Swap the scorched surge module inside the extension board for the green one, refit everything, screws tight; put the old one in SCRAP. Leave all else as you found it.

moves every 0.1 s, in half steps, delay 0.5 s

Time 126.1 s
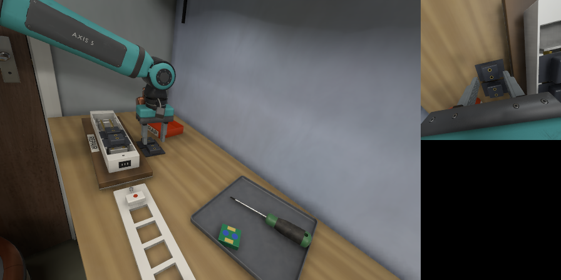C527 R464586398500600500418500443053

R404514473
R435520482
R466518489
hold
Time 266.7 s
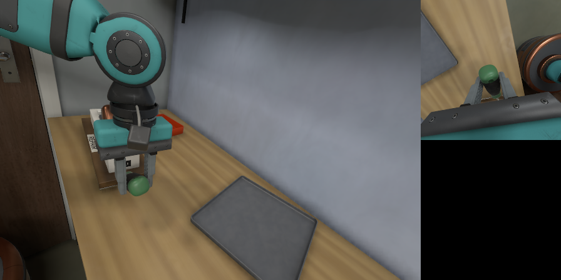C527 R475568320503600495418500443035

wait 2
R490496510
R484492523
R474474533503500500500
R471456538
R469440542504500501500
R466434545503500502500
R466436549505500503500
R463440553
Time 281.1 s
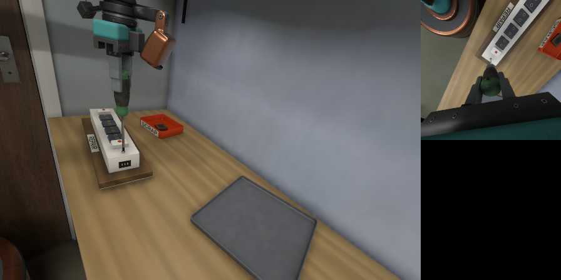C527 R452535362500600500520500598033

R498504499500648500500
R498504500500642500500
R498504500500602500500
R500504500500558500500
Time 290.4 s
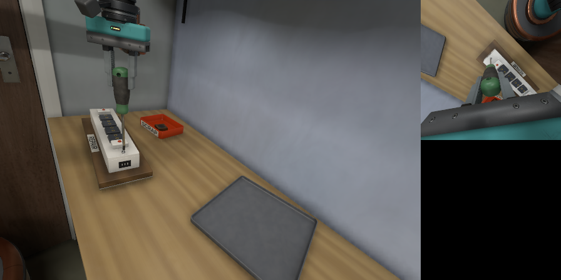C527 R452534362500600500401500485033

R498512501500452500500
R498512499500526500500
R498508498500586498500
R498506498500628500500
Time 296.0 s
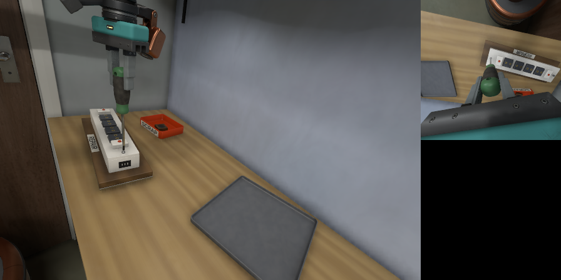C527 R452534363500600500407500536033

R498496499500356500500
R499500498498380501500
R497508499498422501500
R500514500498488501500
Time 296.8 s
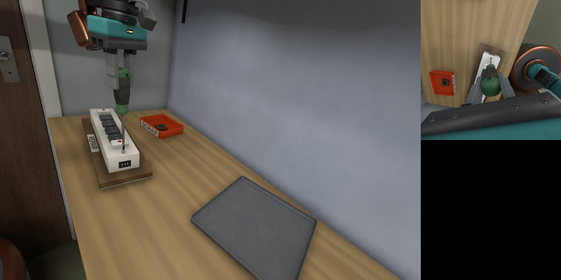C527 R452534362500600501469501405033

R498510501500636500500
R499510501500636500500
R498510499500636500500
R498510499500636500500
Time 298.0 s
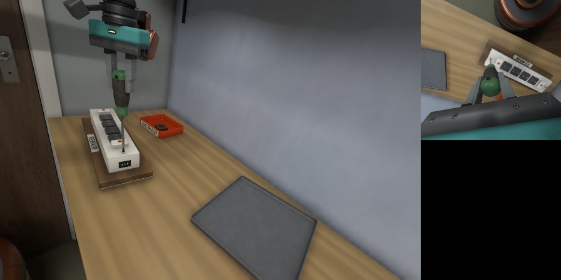C527 R452536362500600500406500534033

R498510499500638500500
R498510500500638500500
R500510500500638500500
R500510500500616500500
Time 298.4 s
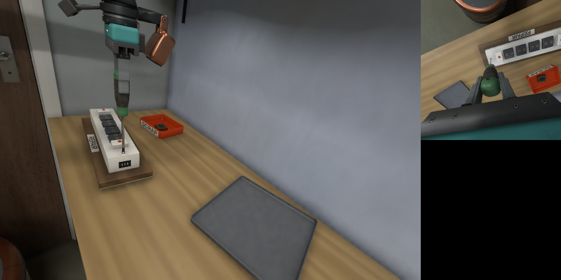C527 R452536362500600500456500590033

R500510500500576500500
hold
hold
hold
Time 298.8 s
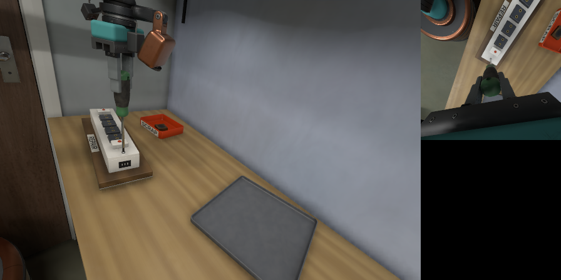C527 R452536362500600500528500596033

hold
R499508499500496500500
R499504499500488500500
R497498500500488500500
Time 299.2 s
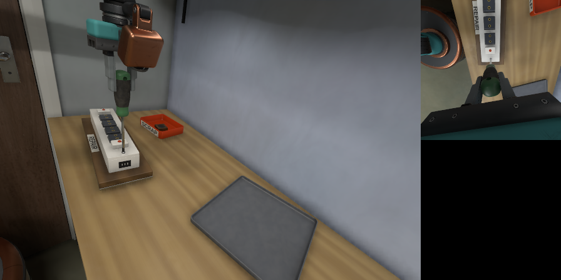C527 R452536362500600500570500572033

R497488500
R497472500
R496458501500494500500
R488458513500472500500
R477470528500444500500
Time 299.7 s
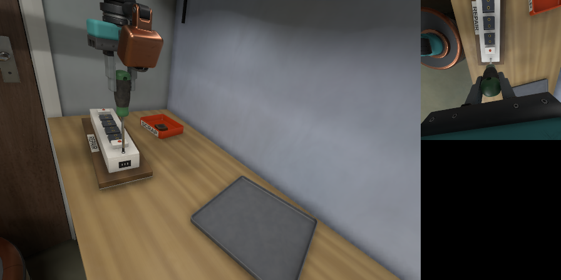C527 R452536362500600500569500572033

R466478546500414500500
R456482557500394500500
R452482563500380500500
R451482567502374499500
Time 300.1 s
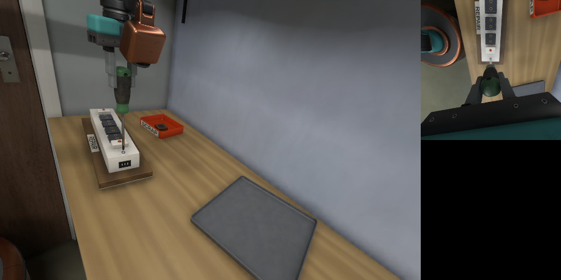C527 R452533363500600500566500575033

R452482568502372500500
R450482566502372500500
R451484567502372500500
R451486566500374500500
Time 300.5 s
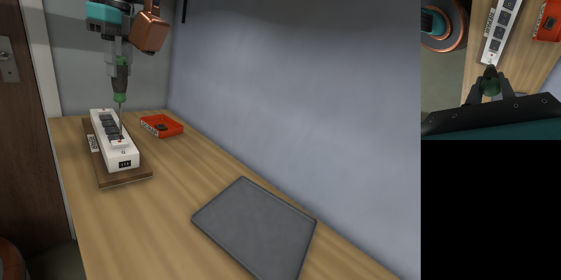C527 R448529369500600499532501595033

R451488568500374500500
R451490566500374500500
R450490567501372502500
R450492567501372502500
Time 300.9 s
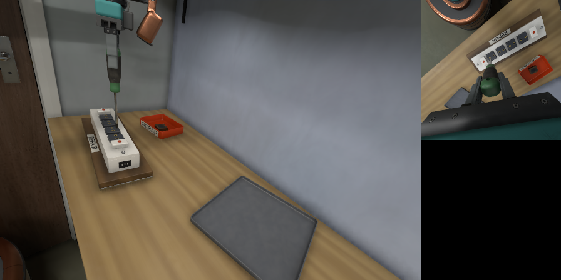C527 R441527379500600500470501595033

R450494566501372502500
R450496567500372502500
R452498566500372500500
R451500565500372500500
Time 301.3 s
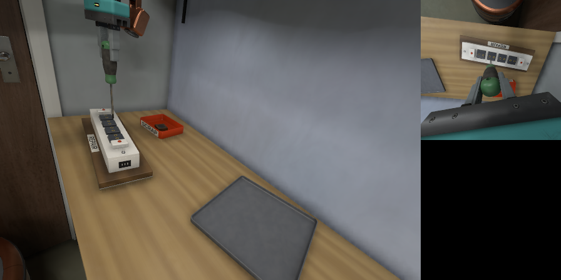C527 R432525391501600500410501544033

R451500565500374500500
R450502565500374500500
R450502567500372500500
R452504565500372500500
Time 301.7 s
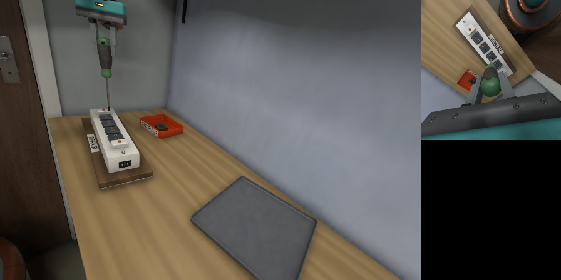C527 R424524402500600500404500474033

R453504563499378503500
R457502557500388502500
R466502546500410502500
R474500533500434500500
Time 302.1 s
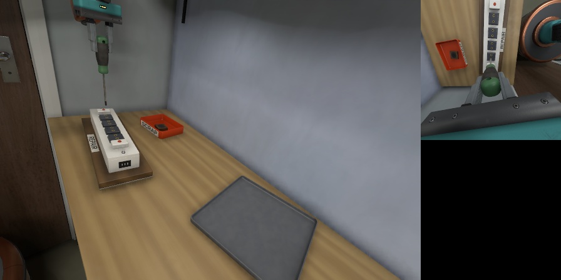C527 R417524413501600500445500417033

R485498517500462500500
hold
hold
hold
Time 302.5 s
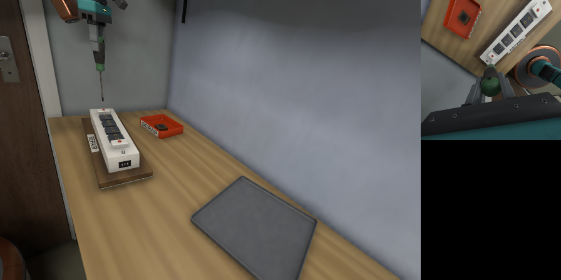C527 R409525424500600500511500401033

hold
hold
hold
R498498495
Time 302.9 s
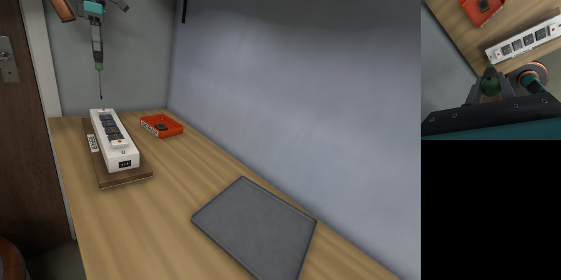C527 R406526429500600500540500408033

hold
hold
R500496496
hold
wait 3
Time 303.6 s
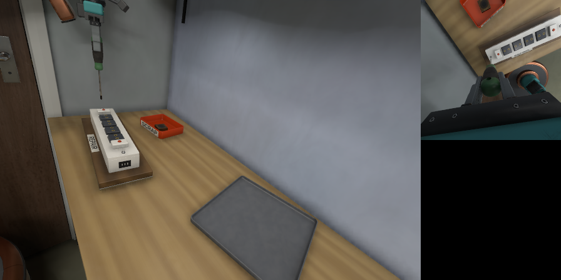C527 R406526429500600500540500409033

hold
R499518497
R499536497
R499546497
R499538497
R499528497
R499520497501506498500
R499514497501544498500
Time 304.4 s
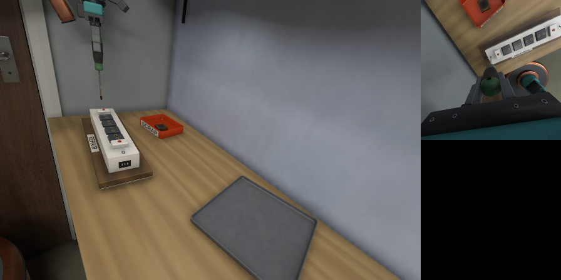C527 R406527429500600500540500409033

R497508497500590500500
R497504497502628501500
R498502498502644500500
R498502498502646500500
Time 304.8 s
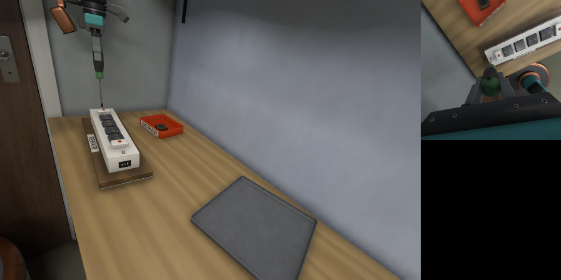C527 R406534429500600500540500408033

R498502498500648500500
R497502499501648502500
R499502498501648502500
R499502499503648500500
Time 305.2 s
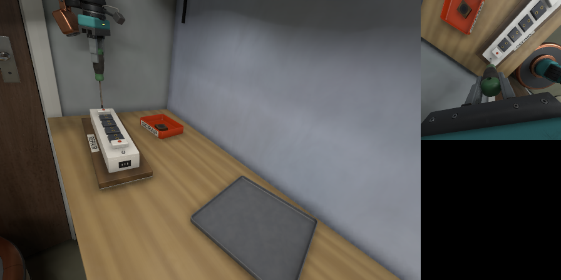C527 R406535428501600500493500400033

R498502499502648501500
R498502499500648500500
R498502500502648500500
R498502500502648500500
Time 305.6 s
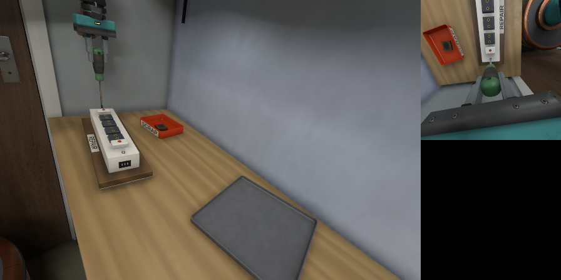C527 R406535429500600500422500438033

R499502498502648499500
R500502500502648499500
R500502500501648502500
R500502500500648500500
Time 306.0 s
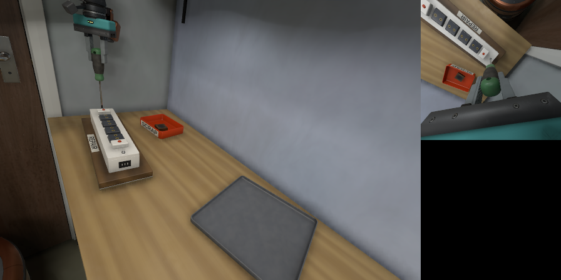C527 R406535429500600500401500516033

R501502498502648501500
R501502498502648501500
R500502498502648500500
R500502498500648500500
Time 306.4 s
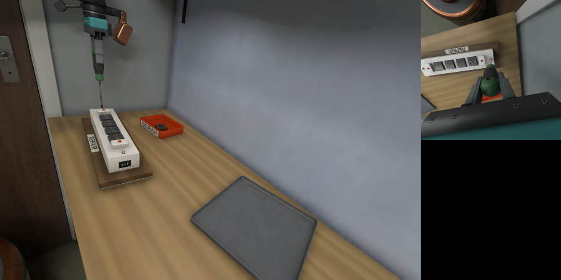C527 R406535429500600500445500583033

R499502498500648500500
R501502497500648500500
R500502497501642501500
R499502497502602501500
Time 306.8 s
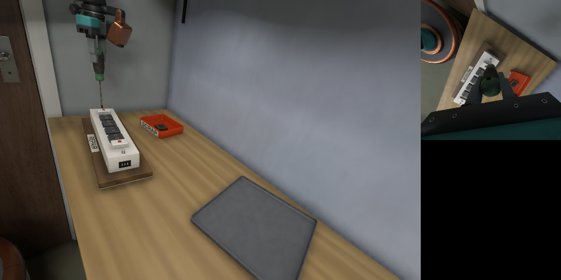C527 R406535429500600500525500597033

R501502498500558500500
hold
hold
hold
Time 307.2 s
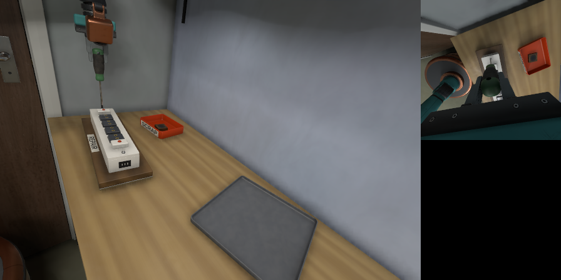C527 R406535429501600500588499547033

R498502498
R498498498502494500500
R498492498500484500500
R500488498500456500500
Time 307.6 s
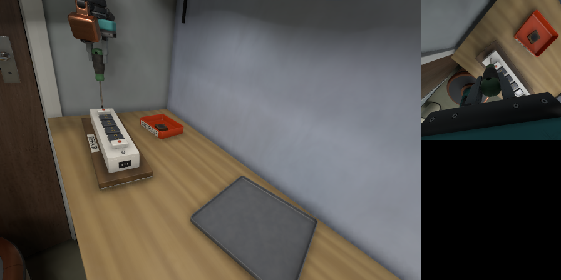C527 R406535429501600500599500514033

R498486498500418500500
R498488498502384500500
R497492497502364501500
R497496496500358500500
R497496497501356498500
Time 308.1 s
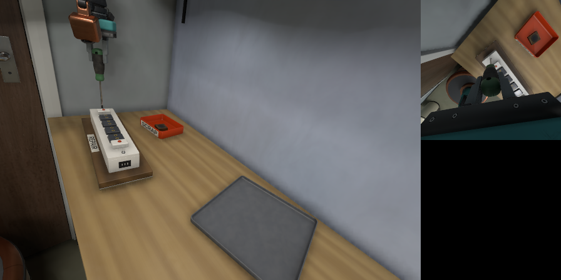C527 R406535429500600500598500518033

R498496497500356497500
R498496496500356500500
R497496497499356498500
R498498498500356500500
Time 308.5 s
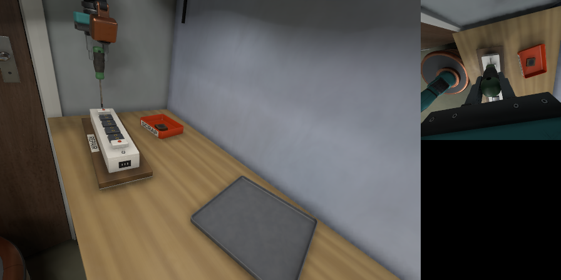C527 R406534429500600500569500572033

R498498498500356500500
R498496495500356500500
R498496496500356500500
R498496496500356500500
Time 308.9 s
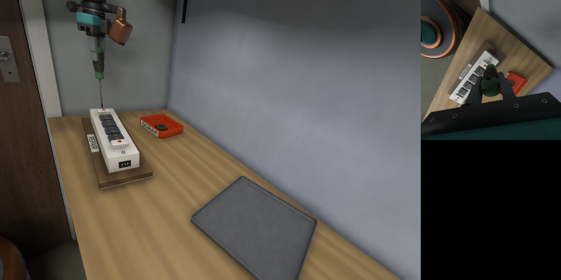C527 R406534429500600500495500600033

R499496496500354500500
R500498496500354500500
R499498496500354500500
R500498496500356500500
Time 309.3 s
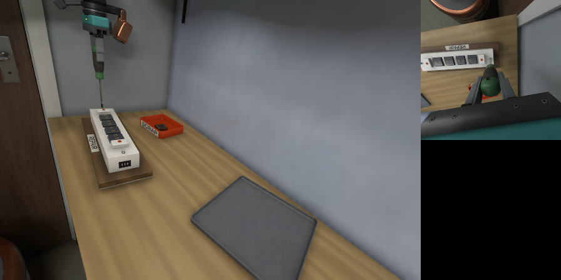C527 R406534429500600500424500565033

R499496496500356500500
R500496496500356500500
R500496497500356500500
R500496497499356499500
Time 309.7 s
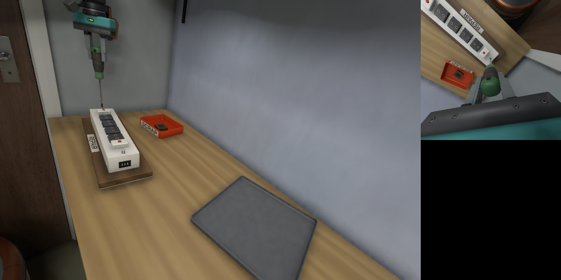C527 R406534429500600500400500499033

R501498497499356498500
R501498497497354499500
R500502498498378500500
R500508498498422500500
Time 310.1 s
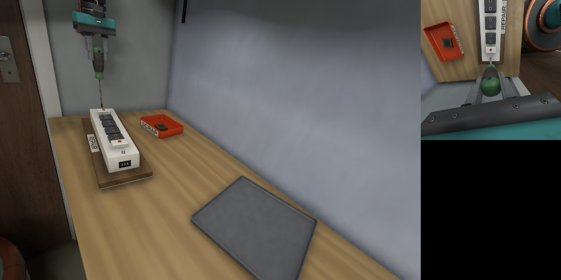C527 R406534428500600501440501420033

R499512498500490500500
R499510497500560500500
R497506497502610501500
R499506497500638500500
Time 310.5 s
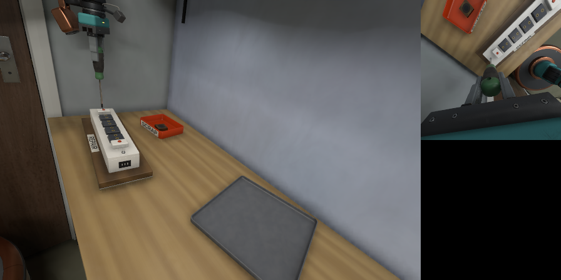C527 R406534428500600500517500402033

R498504498500646500500
R498504498500648500500
R498504499502650499500
R497504499502650499500
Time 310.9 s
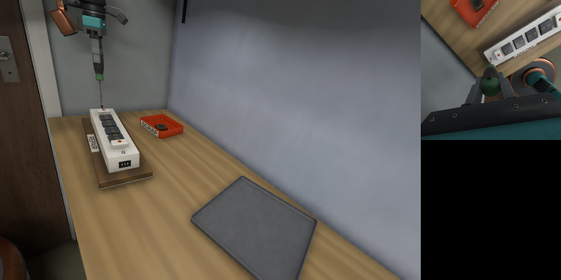C527 R406535429501600500522500402033

R499504498503650500500
R498504499502648501500
R498504499502648501500
R498504499502650501500
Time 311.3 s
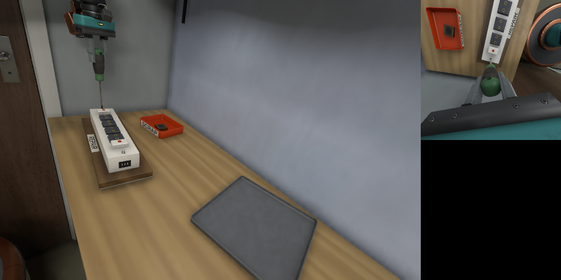C527 R406535429500600500445500416033

R498504500502650500500
R500504498502650500500
R499504498502648499500
R500504500500650500500
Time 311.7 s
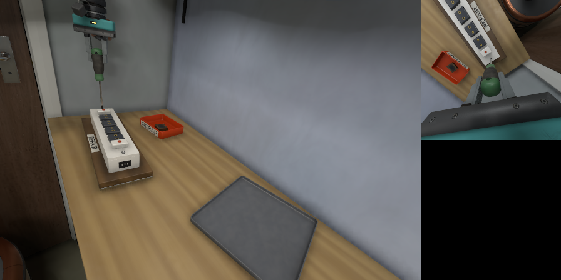C527 R406535429500600500401500484033

R500504500500650500500
R500504500500650500500
R501504498502648501500
R500504498502648500500
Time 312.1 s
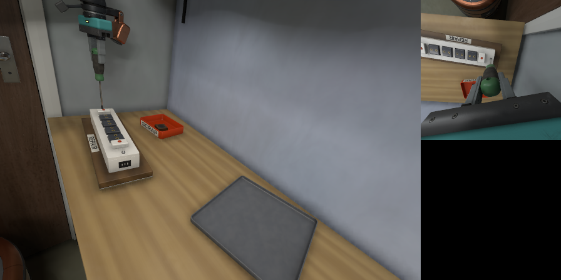C527 R406535429500600500422500563033

R500504498502650500500
R500504498500650500500
R499504498500650500500
R500504497500650500500
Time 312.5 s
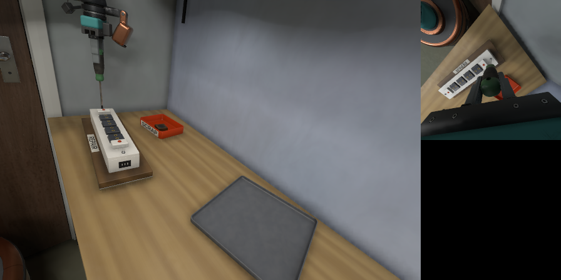C527 R406535429500600500494500600033

R500504497502624501500
R499504497500580500500
hold
R500504498500512500500
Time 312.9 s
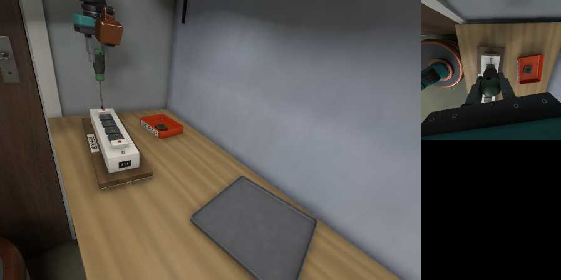C527 R406535429500600500570500572033

hold
hold
R498496498500492500500
R498488498500476500500
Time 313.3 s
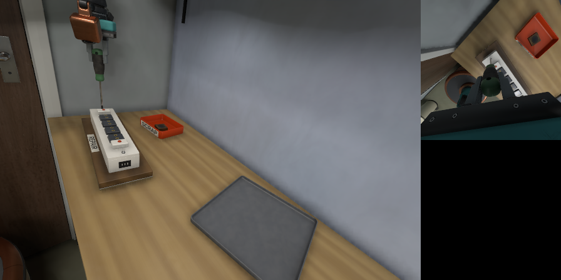C527 R406535429500600500599500516033

R498486498500438500500
R498486498500400500500
R497490497500370500500
R497494497501360498500
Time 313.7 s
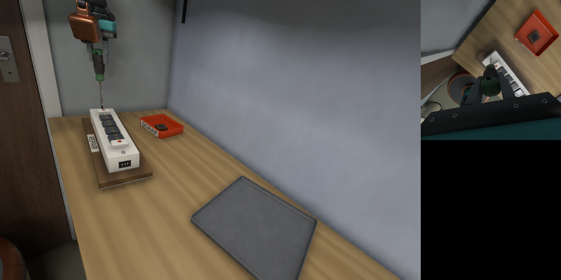C527 R406535429500600500599500514033

R497496498501356498500
R497496497501356499500
R498496497500356500500
R499498496500356500500
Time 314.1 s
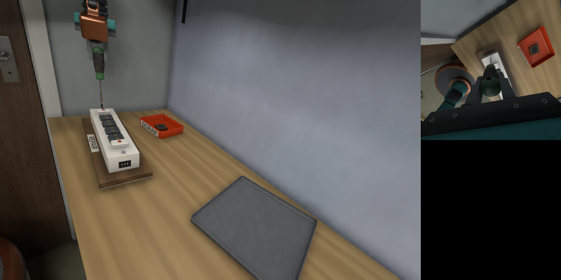C527 R406534429500600499588500548033

R497498496500356500500
R498498496500354500500
R497496497500354500500
R499496497500354500500
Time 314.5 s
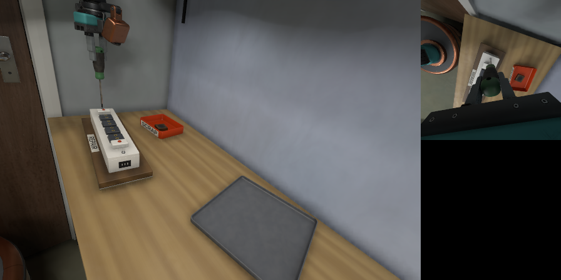C527 R406534429501600500525500597033

R498496496500356500500
R499496496500356500500
R500496496500356500500
R499496496500356500500
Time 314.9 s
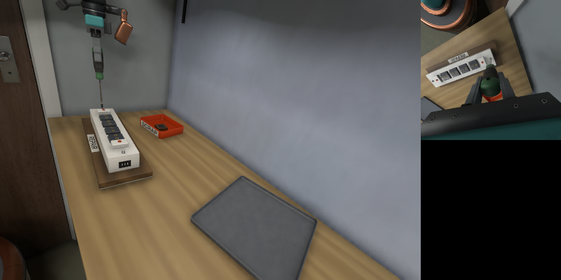C527 R406534429501600500447500585033

R500498496500356500500
R498498496500356500500
R499498496500354500500
R499496497500354500500
